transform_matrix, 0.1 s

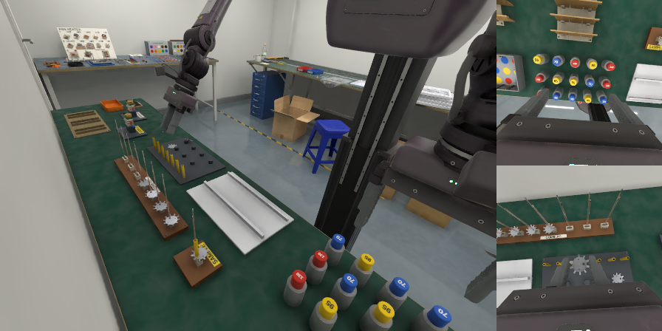R 422 -420 130, 52 0 -85, -1 -100 0, 35. L 406 238 216, 0 0 -100, 0 -100 0, 110. Base. Camera 673 229 430, -57 -61 -54, -75 65 6
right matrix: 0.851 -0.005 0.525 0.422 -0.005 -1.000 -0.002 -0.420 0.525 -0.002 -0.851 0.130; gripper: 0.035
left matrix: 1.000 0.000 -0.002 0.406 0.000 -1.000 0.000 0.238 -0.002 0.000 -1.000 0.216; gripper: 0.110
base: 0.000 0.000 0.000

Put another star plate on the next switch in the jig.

right matrix: 0.851 -0.006 0.524 0.460 -0.006 -1.000 -0.002 -0.405 0.524 -0.001 -0.851 0.153; gripper: 0.022
left matrix: 1.000 0.000 -0.002 0.406 0.000 -1.000 -0.001 0.238 -0.002 0.001 -1.000 0.216
